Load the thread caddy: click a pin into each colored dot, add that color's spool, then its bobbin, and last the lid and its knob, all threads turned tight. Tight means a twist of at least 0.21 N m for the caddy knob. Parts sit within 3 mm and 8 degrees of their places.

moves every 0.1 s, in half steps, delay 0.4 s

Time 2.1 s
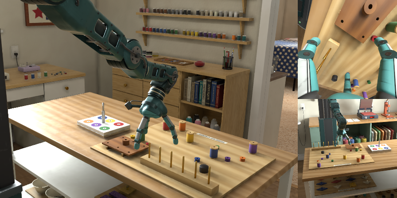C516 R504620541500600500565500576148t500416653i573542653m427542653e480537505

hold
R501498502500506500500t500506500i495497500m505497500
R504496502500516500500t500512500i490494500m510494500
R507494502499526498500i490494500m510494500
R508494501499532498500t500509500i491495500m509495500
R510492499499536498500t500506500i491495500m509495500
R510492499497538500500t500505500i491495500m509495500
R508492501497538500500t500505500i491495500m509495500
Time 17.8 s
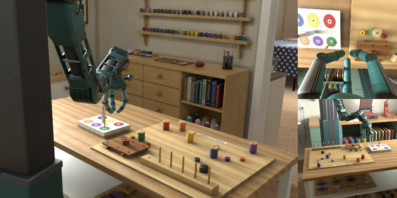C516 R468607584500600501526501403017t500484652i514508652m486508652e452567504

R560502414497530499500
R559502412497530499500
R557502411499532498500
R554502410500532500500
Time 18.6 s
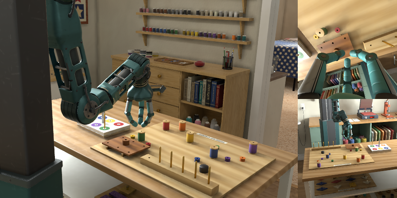C516 R494608546500600501483501401017t500484653i514508652m486508652e449573482

R533508437499526498500
R522512455497518499500
R516514471498512501500
R507510486
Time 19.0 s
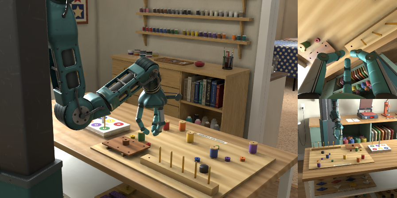C516 R505608527500600501459500409017t500484653i514508652m486508652e446574476

hold
R500500500499500498500
hold
hold
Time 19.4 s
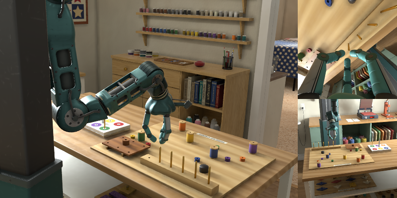C516 R510610518500600500448500415017t500484653i514508652m486508652e445574475

R501512502
R503524501
R504528498
R504526498
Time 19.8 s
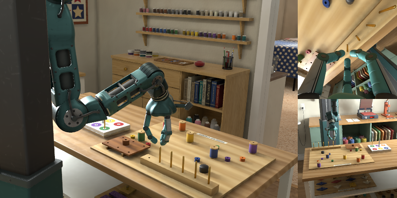C516 R510611518500600500448500415017t500484653i514508652m486508652e444574475

R500522500
R500514500t500504499i498499500m502499500
R500508500t500506499i496498500m504498500
R500502500t500505500
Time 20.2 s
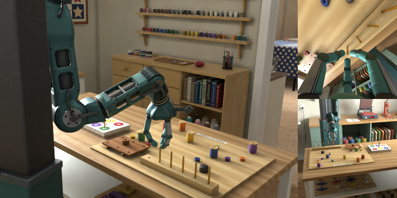C516 R510616518500600500448500415017t500484653i514508652m486508652e443574474

Rt500504500i496498500m504498500
Rt500504500i496498500m504498500
Rt500505500i496498500m504498500
Ri496498500m504498500
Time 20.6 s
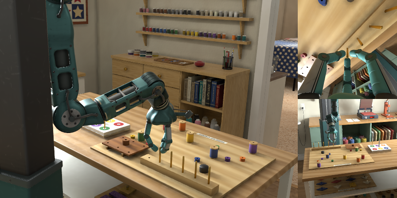C516 R510618518500600500448500415011t500488652i512507652m487507652e443574474

R500496500t500502499i496498498m504498498
R500490500t500508494i488493492m512493492
R502480499t500514491i482489487m519489487
R502470499t500515490i481489486m519489486
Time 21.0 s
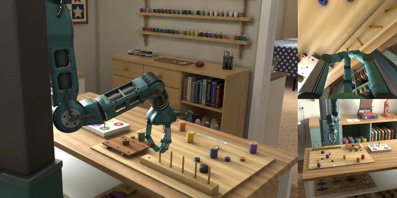C516 R510618518500600500448500415004t500492653i509505653m490505653e443574474

R500464500t500514492
R500464500
R500478500
R500492500
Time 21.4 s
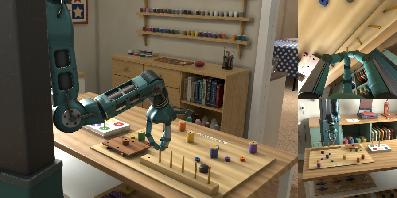C516 R510615518500600500448500415000t500493652i508504652m492505652e444574474

hold
hold
R489492520501492502500
R478484543499482503500
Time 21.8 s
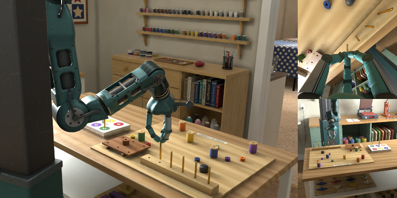C516 R510609518501600500448500415000t500493651i508504652m492505652e445574475

R465482568498474501500
R455486586500466500500
R446488594501462502500
R445484597499462503500
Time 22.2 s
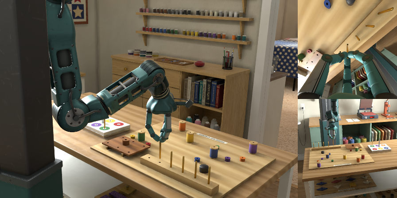C516 R509608521500600500451500413000t500493651i508504652m492505652e447574476

R442482596499464503500
R441480594499466503500
R440480592501468502500
R439478593501468502500
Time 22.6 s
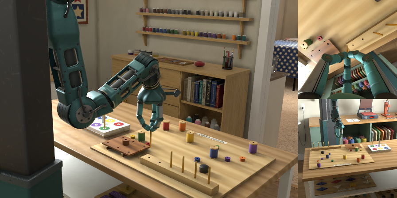C516 R499605539499600499475499403000t500493651i508504652m492505652e451573483

R437478589499470503500
R436476588499470503500
R434478588501472502500
R432480587501474502500
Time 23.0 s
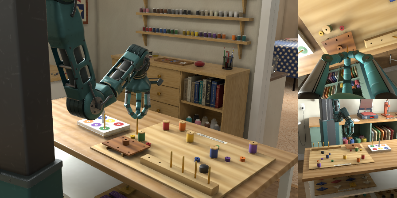C516 R486600559499600497500497400000t500493651i508504652m492505652e454570495

R431480586501474502500
R428480585501474502500
R426484584499476503500
R425488582498478501500
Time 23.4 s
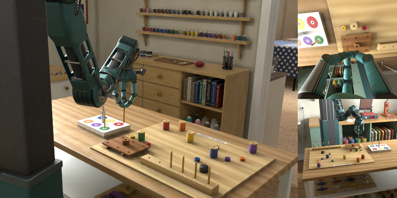C516 R472596579499600496522496402000t500493651i508504652m492505652e454564510

R426502579500478500500
R427520572501480502500
R445542553501486502500
R466556533501492502500
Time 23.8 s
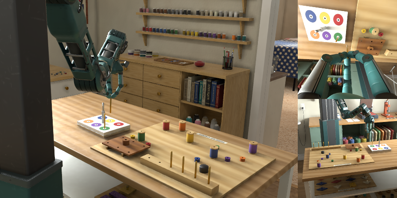C516 R456592597498600494540495408000t500493651i508504652m492505652e450555526

R486556513503496501500
R499544503
R502524499
R502508499
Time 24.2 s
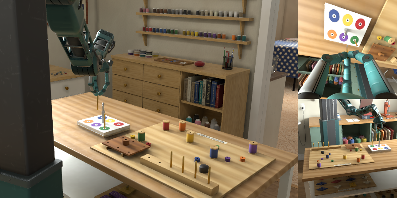C516 R443598611499600493551494414000t500493651i508504652m492505652e446547535

hold
hold
R500512500503500497500
R500526500506500495500
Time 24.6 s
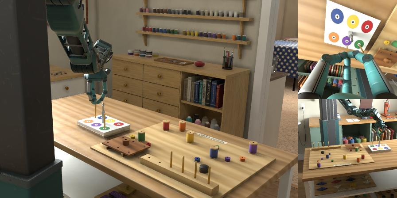C516 R442606612499600494552496415000t500493651i508504652m492505652e445547535

R500530500506500495500
R500528500
R500524500502500499500
R498518501
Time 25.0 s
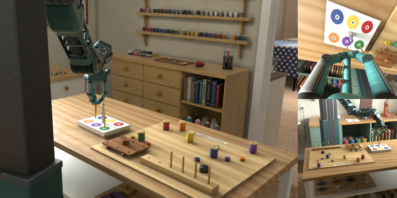C516 R442608612500600495552496415000t500493651i508504652m492505652e445549533

R500514500
R500510500
R500506500
hold
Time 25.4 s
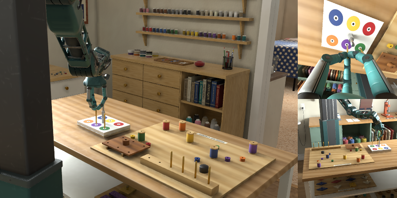C516 R442613612502600498552497415000t500493651i508504652m492505652e444550532

hold
R500508500
R502514499
R502518499
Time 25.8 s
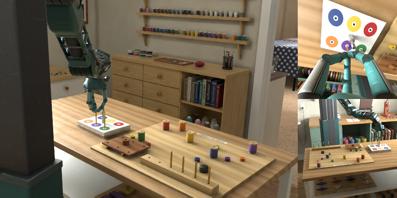C516 R442615612502600498552498415000t500493651i508504652m492505652e444549533

R500520500
R499522498
R499522498
R499520498
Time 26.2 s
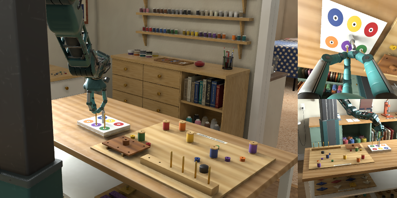C516 R442616612502600499552498415000t500493651i508504651m492505651e444549533

R500520496
R500520496
hold
hold
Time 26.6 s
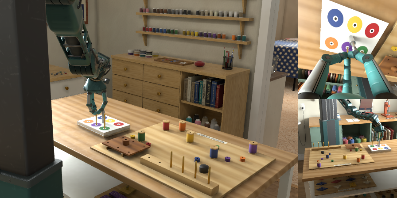C516 R442618613502600499552498415000t500494651i508504651m492505651e444548534

R500510496t500506497i490494495m510494495
R500502496t500499500i499500500m501500500
R501500497i501500500m499500500
R501494497t500499499i501501499m499501499
R504474494t500499499i501501499m499501499
R512454488500504500500t500498499i502501499m498501499
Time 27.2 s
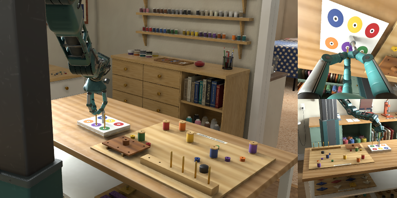C516 R442617612502600499552498415000t500493651i508505652m492505651e444549533

R536452468500508500500t500497500i503502500m497502500
R561464444500514500500t500495501
R574478430500518500500t500495501i503502501m497502501
R578492424500520500500t500496501m498501501
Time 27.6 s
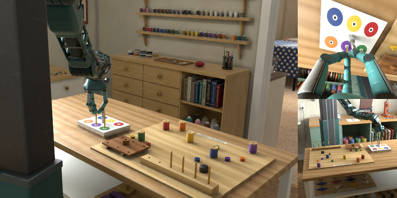C516 R442614612502600498552497414005t500491651i510506651m490506651e445551531

R579500421500520500500i502501501
R576502420498522501500
R572502420498522501500
R572502420500524500500t500499500
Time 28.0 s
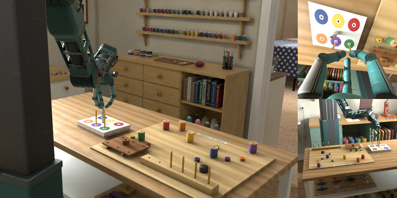C516 R457607597501600499540498408014t500485652i513508652m487508652e449561518

R571502418500524500500
R570502416498526501500
R569502414499526498500
R566502413499528498500
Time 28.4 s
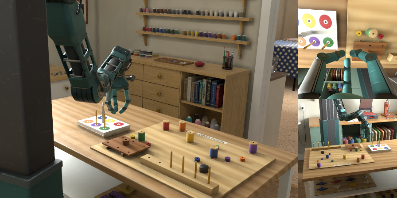C516 R471607582501600499527499404016t500484652i514508652m486508652e453567504

R562502413500528500500
R561502411498530501500
R560502410497530499500
R559502410499532498500
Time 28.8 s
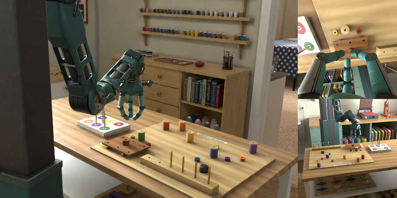C516 R486607564500600500508500400016t500483652i514508652m486508652e453571492

R558502409500534500500
R557502407500534500500
R555500407499534498500
R551502409497534499500
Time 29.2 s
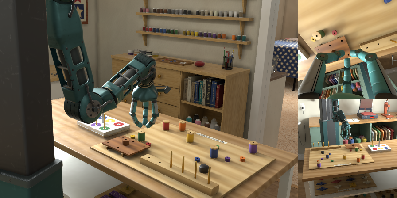C516 R499608544500600499485499401016t500483652i514508652m486508652e451573483

R545502419499530498500
R537506431499526498500
R526512451498520501500
R518514468498514501500
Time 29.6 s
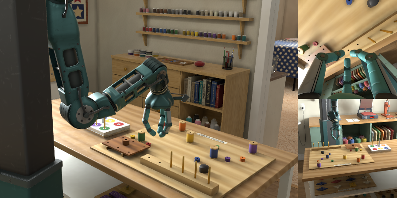C516 R511608524500600500460500408016t500483652i514508652m486508652e450574478

R508510483
R502504495
hold
hold
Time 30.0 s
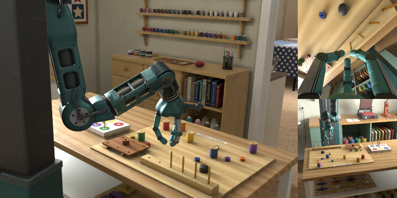C516 R518610511499600500444500417016t500483652i514508652m486508652e450574476

R501512502
R501524502
R500528500
R500526500
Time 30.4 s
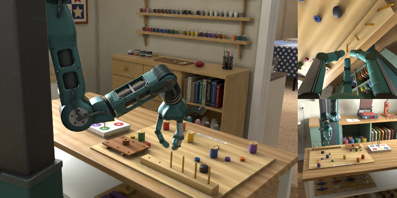C516 R519611509500600500443500418016t500483652i514508652m486508652e450574476

R500522500
R500514500t500502500i498499500m501499500
R500508500t500504500i496498500m503498500
R500502500
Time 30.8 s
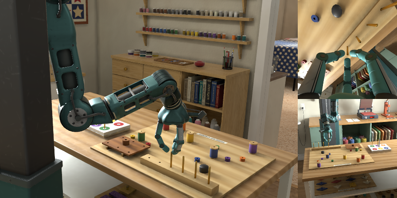C516 R519616509500600500443500418016t500483652i514508652m486508652e448574475

Rt500504500i496498500m504498500
Rt500504500i496498500m504498500
Rt500504500i496498500
Rt500504500i496498500m504498500
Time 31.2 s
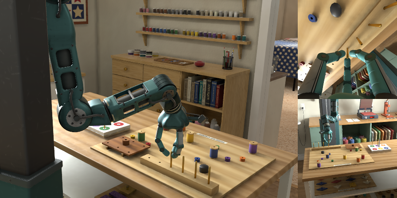C516 R519618509500600500443500418011t500487652i512507652m488507652e448574475

R500496500t500499500i499499500m501500500
R500490500t500505497i492495495m508495495
R500480500t500511493i484491489m515491489
R500470500t500516491i480489485m519489486
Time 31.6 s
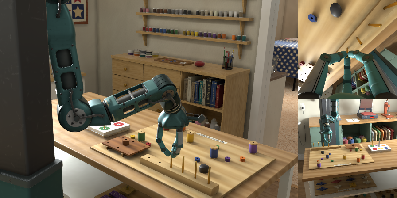C516 R519618509500600500443500418004t500490652i509505653m491505653e448574475

R500464500i481489486
R500464500t500514492
R500478500
R500492500
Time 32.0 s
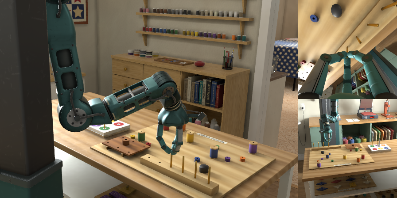C516 R519614509500600500443500418000t500491651i507504652m493504651e449574475

Ri482489487
hold
R499498503
R494490520500494500500
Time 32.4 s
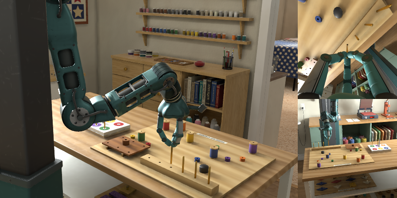C516 R519609509500600500443500418000t500491651i507504652m493504651e450574476

R486482543500486500500
R476478570500476500500
R469478588500470500500
R466474596500468500500
R464468597500470500500
